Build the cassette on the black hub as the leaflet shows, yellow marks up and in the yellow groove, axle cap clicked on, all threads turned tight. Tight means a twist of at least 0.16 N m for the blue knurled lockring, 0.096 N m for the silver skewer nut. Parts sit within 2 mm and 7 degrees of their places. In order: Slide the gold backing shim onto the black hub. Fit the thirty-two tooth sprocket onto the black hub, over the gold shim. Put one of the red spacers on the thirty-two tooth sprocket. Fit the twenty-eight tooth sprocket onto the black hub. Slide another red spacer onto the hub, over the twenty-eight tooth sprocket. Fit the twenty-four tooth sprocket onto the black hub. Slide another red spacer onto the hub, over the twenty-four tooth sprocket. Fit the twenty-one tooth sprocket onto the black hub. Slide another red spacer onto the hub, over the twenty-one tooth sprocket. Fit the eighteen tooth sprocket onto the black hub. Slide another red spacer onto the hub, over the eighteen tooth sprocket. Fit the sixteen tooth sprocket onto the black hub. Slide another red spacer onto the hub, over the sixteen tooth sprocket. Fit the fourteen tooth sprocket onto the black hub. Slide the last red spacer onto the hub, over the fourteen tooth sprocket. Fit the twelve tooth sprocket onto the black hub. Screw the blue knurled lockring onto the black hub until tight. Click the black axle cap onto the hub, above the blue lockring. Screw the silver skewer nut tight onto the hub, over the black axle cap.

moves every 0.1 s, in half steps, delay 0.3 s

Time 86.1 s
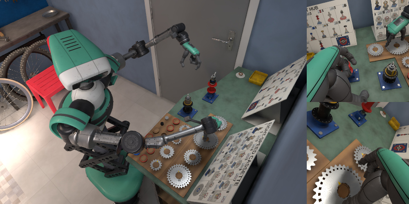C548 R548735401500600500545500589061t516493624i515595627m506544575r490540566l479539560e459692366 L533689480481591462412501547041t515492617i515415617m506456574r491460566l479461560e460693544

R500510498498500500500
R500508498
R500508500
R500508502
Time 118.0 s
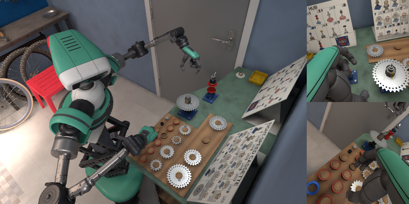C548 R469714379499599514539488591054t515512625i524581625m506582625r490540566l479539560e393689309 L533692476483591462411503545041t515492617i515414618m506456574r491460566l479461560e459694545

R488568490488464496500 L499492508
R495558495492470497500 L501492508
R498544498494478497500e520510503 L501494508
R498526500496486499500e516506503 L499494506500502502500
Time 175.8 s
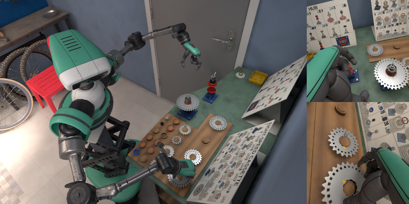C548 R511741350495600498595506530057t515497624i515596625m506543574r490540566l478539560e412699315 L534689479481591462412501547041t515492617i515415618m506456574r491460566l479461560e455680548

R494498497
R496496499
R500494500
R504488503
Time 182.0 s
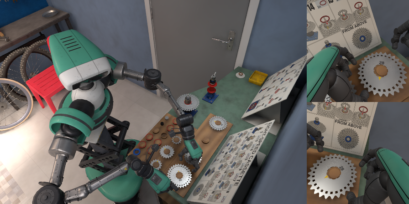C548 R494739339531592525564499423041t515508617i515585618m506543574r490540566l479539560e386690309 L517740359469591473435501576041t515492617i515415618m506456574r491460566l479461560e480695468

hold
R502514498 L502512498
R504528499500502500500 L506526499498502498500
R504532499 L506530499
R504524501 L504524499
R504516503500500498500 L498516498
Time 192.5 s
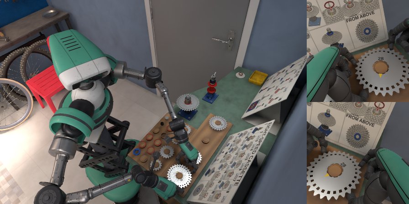C548 R498746337526591531579499439041t515508617i515586618m506543574r490540566l479539560e386692309 L515746359477591467421502562041t514491617i515415618m506456574r491460566l479461560e481695471

hold
R499500506t499500500 L497502504498498498500
R496500510 L494502509498496498500
R497500508502500502500 L496502510t501501500
R496500501 Lt500503501
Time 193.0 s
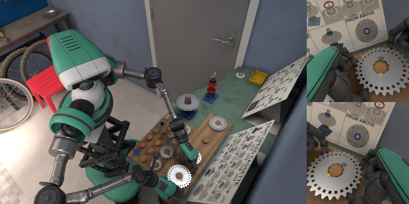C548 R498746337526591531579499438041t515508617i515586618m506543574r490540566l479539560e386692309 L515746359477591467421502562041t515491617i515415618m506456574r491460566l479461560e481695471

R496500497t500499500
R495498495 L500500502
R495498493 L501502504t498504500
R495498493 L503502507
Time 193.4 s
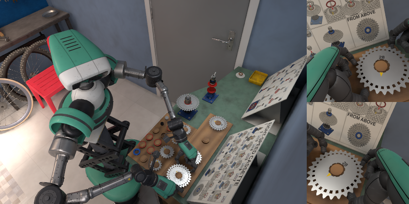C548 R498746338525591532579500438041t515509617i515586618m506543574r490540566l479539560e386692309 L514747360478591466420504560039t517490617i515415618m506456574r491460566l479461560e481695473

R495500495 L503502507t497504500
L503500505
R500500500 Lt496503500
hold
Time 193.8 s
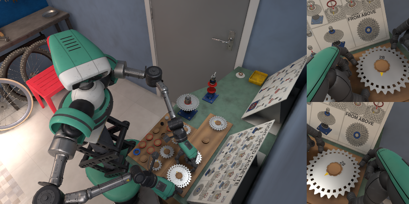C548 R497746337525591532579500438041t515508617i515586618m506543574r490540566l479539560e385691309 L515747361478591466420503560040t517491617i515415618m506456574r491460566l479461560e481695474

hold
Lt496502500
R502500498500496500500 L500502500500496498500
R509500495498490498500 L498502500500492498500t496501500
R511500494498486498500 L496504497500488500500e500492498
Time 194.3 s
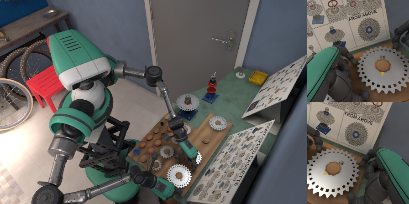C548 R496746337525591532579500438041t515508617i515586618m506543574r490540566l479539560e385690309 L515746361478591466420503560042t516493617i515415618m506456574r491460566l479461560e481695474

R511500496500488498500 L497504495500490500500
R508500499500492500500 L495504493500494500500t499501500
R508500503 L493506491t501500500
R505500505 L493506491
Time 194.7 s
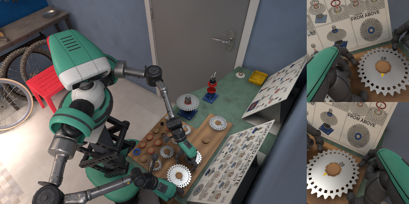C548 R498746336524591533582499443042t515508617i515586618m506543574r490540566l479539560e385691309 L515746361480591465417503556042t513493617i515415618m506456574r491460566l479461560e481694474

Lt503500500
L495506493t504500500
Lt505500501
L497504495
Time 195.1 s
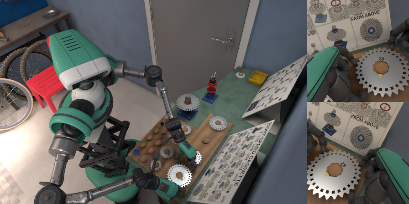C548 R499746337523591534584499446042t515508617i515586618m506543574r490540566l479539560e387692309 L514746360480592465416503554042t511492616i515415618m506456574r491460566l479461560e481693473

Rt500501500 Lt504500501
hold
R500500502 L496502499500496500500
R499500508500500498500 L493500505502490502500
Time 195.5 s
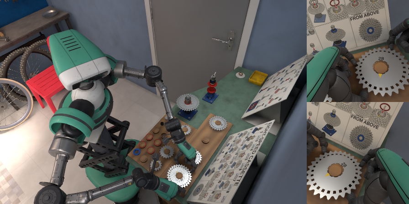C548 R499746337523591534584499446042t515508617i515586618m506543574r490540566l479539560e387692309 L514746360481591465416503554041t515492617i515415618m506456574r491460566l479461560e481693473

R497500508 L493500507502488502500
R495500503t500499500 Lt500501500
R496500497 L500498502t498500500
R497500495
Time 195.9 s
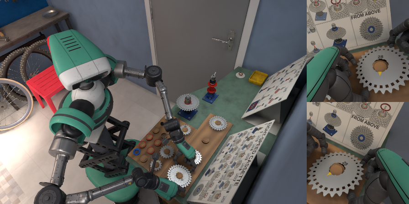C548 R499746338523591534584498446040t515509617i515586618m506543574r490540566l479539560e386692309 L513747360481592465414502550041t517491617i515415618m506456574r491460566l479461560e481693473

R495500493 L501498504
R493500491 L503500507
R495500493 L505500507
R499500496
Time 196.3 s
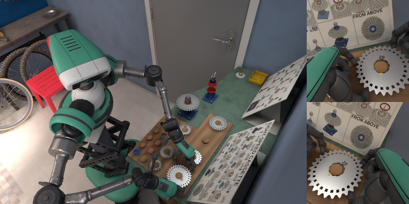C548 R498746337523591534584498446041t515508617i515586618m506543574r490540566l479539560e386691309 L513746361482592464413502549041t516492617i515415618m506456574r491460566l479461560e481693473

hold
hold
hold
R498496500 L500490500t499500500
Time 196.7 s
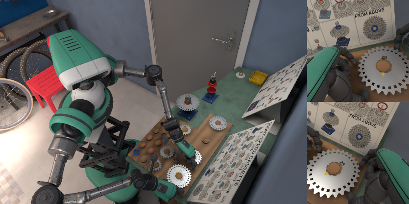C548 R498746336523591534584498446042t515508617i515586618m506543574r490540566l479539560e385690309 L514746362482592464413502549041t516492617i515415618m506456574r491460566l479461560e482693474

R498492498 L500482500
R498480498 L500476500
R498470498 L498476500
R500468500 L498474500
R500474500 L500478502
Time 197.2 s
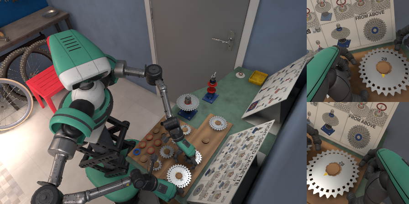C548 R497745336523591534584499446042t515508617i515586618m506543574r490540566l479539560e384690309 L514744362482592464413501549041t515491617i515415618m506456574r491460566l479461560e482692474

R500486502 L500486502
hold
hold
R500498500
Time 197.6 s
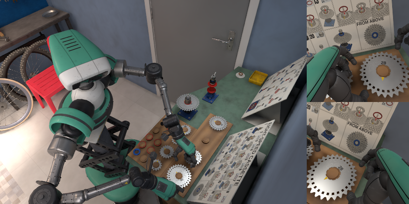C548 R497739335523591534584498446042t515508617i515586618m506543574r490540566l479539560e384689309 L514740362482592464413502549041t515491617i515415618m506456574r491460566l479461560e482690475

L500500498
R498498502500506500500 L502500498500506500500e498496498
R495500503500512500500 L505500497500512500500e499498496
R493500507500516500500 L509498495500518500500
R493500507500518502500 L510502491500524502500
R493498507500518502500 L512500492500526502500
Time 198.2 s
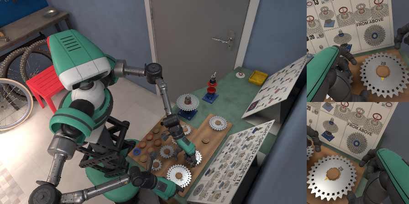C548 R497739336524591533583498445042t515508617i515586618m506543574r490540566l479539560e384688309 L514740362481592465413502550041t515491617i515415618m506456574r491460566l479461560e482690475

R493500507500518502500 L509500493500524500500
R493500507500514500500 L507498495498518500500
R495498505500512500500 L505500497498512500500
L502500498500506500500
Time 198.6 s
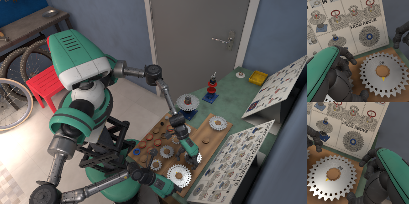C548 R496739337527591531577499436042t515508617i515586618m506543574r490540566l479539560e384689309 L515740361476591468421501561041t515491617i515415618m506456574r491460566l479461560e481692472

hold
hold
hold
R500514500 L500514498498500498500
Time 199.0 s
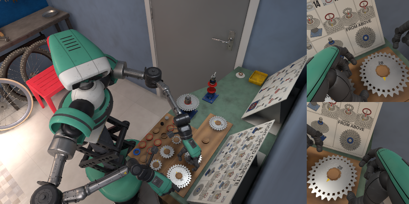C548 R495739338530591528570499429042t515508617i515586618m506543574r490540566l479539560e385689309 L516740360472591471429501570041t515491617i515415618m506456574r491460566l479461560e480694470

R500528498 L498526498
R500532498500500498500 L498532498498500498500
R500524500 L498524498
R500518502 L496516497498500498500
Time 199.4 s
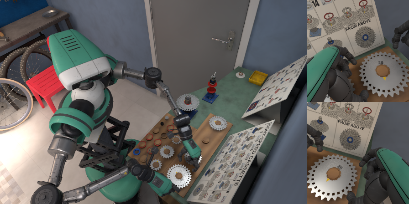C548 R495740338529591528570499429042t515508617i515586618m506543574r490540566l479539560e385690309 L517740359472591470429501570041t515491617i515415618m506456574r491460566l479461560e480694470

R503512505498500500500 L496510497
R505506507 L495506495
R505502507 L495502495
L495504495t501500500
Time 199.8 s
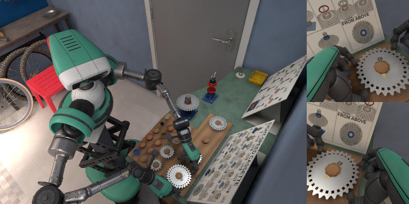C548 R496745337530591528570498429042t515508617i515586618m506543574r490540566l479539560e385691309 L516746359474591469429503570041t515491617i515415618m506456574r491460566l479461560e480697470

hold
Rt502500501
Li500501499
R502502500 Lt502501500
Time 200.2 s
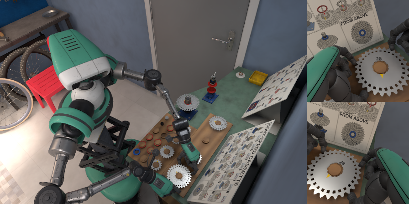C548 R496746338530591527570498429041t514508617i515586618m506543574r490540566l479539560e386692309 L515746358474592469429503570041t514491617i515414618m506456574r491460566l479461560e480697469

R504502503500502500500t503500500 L495502495498498500500e502494500
R506502503502504500500 L493502495498496500500i501501500
L494502497498496500500
L498502500
hold
Rt499500500
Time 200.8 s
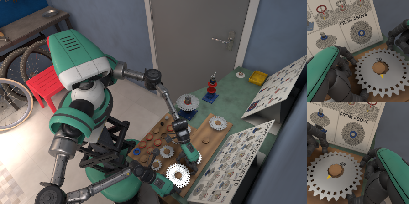C548 R496746339530591527570498429041t515509617i515586618m506543574r490540566l479539560e387693309 L515746358474591469429504570041t515492617i515415617m506456574r491460566l479461560e480696469

hold
Lt500501501
R500498502500498500500t499500500 L502502502500500500500
R497498504502494502500 L505502507502502500500
R497498504502494502500 L507504509502504500500
R498498500 L505502507
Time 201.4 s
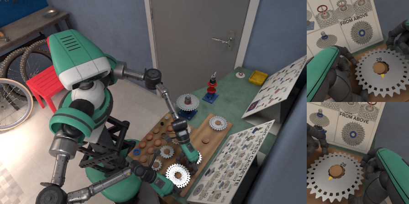C548 R497746339530591527569499428041t516509617i515586618m506543574r490540566l479539560e387693309 L515746358475591468428504569040t516491617i515415617m506456574r491460566l479461560e480696470

R496500497 Lt497501500
R496500497
R494500497 L503502505t496501500
R493500495 L505502507t495501500
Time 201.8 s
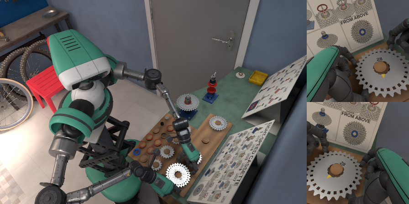C548 R496746339528591529571500430041t515509617i515586618m506543574r490540566l479539560e387692309 L515747359474591469429503570040t518491617i515415617m506456574r491460566l479461560e480697470

R493500495 L507502507
Lt494501500
R500500500 L502502502
hold
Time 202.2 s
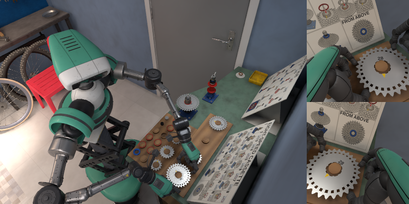C548 R495746338529591529571500430041t515509617i515586618m506543574r490540566l479539560e385691309 L516747359474591469429503570040t518491617i515415617m506456574r491460566l479461560e480697470

Lt494501499
R500492500 L502496502
R500478500 L502484502
R500468500 L502470500
R500464500 L498462500t502500500
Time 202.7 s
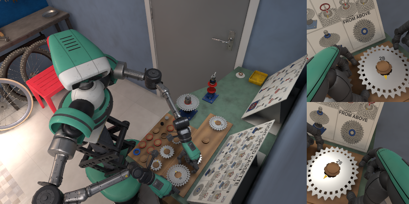C548 R495746338529591529571500430041t515509617i515586618m506543574r490540566l479539560e385691309 L516746360473591469429503570041t516492617i515415617m506456574r491460566l479461560e480697471

R500472500 L498470500t504499501
R500486500 L500484500
hold
hold
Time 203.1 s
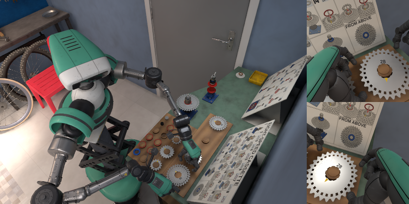C548 R495740338529591529572500430041t515509617i515586618m506543574r490540566l479539560e384689309 L517742360474591469429503570041t511492616i515415618m506456574r491460566l479461560e481695471

hold
L500476502500498500500
L499448508e506470511
L502422523500496500500e509456530
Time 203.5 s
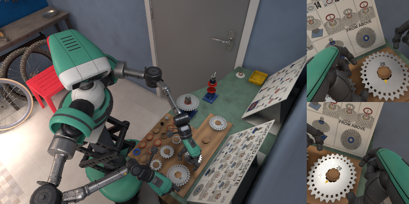C548 R495739338528591529572500430041t515509617i515586618m506543574r490540566l479539560e384689309 L517740360474591469429503570041t515492617i515415618m506456574r491460566l479461560e481694471

L505412543500496500500e513454545
L509418566500494502500e511460569
L512432587500492502500
L513448602500492502500
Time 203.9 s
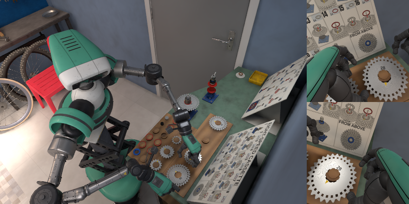C548 R495739338528591529572500430041t515509617i515586618m506543574r490540566l479539560e384689309 L517731362474591469428503569040t515492617i515415618m506456574r491460566l479461560e482689474

L515458606502492502500
L516462608502494502500
L516462608502494500500e484486593
L514462608500494500500e481486586
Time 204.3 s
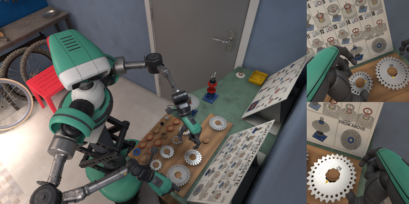C548 R495739338528591529572500430041t515509617i515586618m506543574r490540566l479539560e384689309 L519717375476591467424504565040t515492617i515415618m506456574r491460566l479461560e484682490

L514462608502494502500e476488583
L514464608502496502500e473494577
L516462608502496502500e467494576
L516464608502494502500e466494567
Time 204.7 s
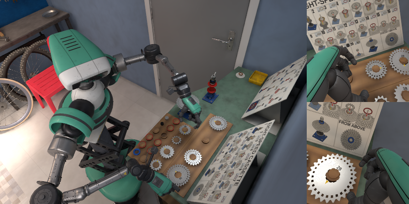C548 R495739338528591529572500430041t515509617i515586618m506543574r490540566l479539560e384689309 L523708400478591465420503561040t515492617i515415618m506456574r491460566l479461560e481680509

L516464608500494502500e462498567
L514464608500494500500e461498562
L514464608502494500500e460498556
L516466610502492502500e459498552
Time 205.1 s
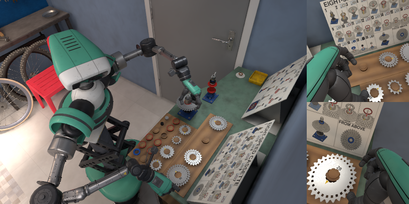C548 R495739338528591529572500430041t515509617i515586618m506543574r490540566l479539560e384689309 L525702419478591465418502558040t515492617i515415618m506456574r491460566l479461560e475678525

L516470610502492502500e462498544
L516478610502494502500e463502540
L516482610500496502500e463500536
L516486608500496502500
